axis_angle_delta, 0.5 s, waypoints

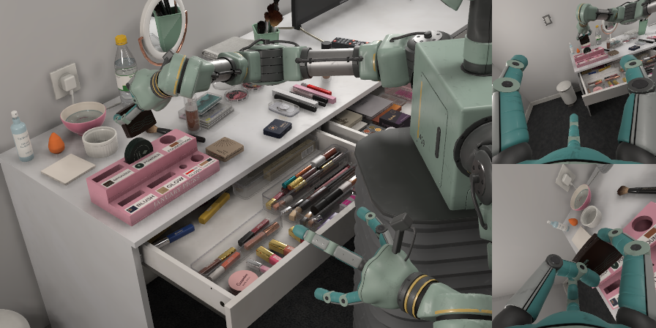R 702 -329 234, 59 -64 -50, -39 33 -86, 70, tips 0 28 102, 45 23 147, -45 22 147. L 344 267 258, 61 -79 -7, -76 -61 22, 142, tips 0 82 147, 71 -41 147, -71 -41 147. Base. Camera 482 1070 953, -2 -83 -55, -100 7 -6

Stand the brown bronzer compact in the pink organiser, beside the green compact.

right position: 6.9 4.7 -6.7; rotation: -0.66 -0.76 0.00 25.8; gripper: 5.5; thumb: 0.0 0.0 0.0; index: -1.3 -0.2 -0.1; middle: 1.3 -0.2 -0.1
left position: 0.0 0.0 0.0; rotation: 0.98 -0.11 -0.13 0.1
base: 0.0 0.0 0.0
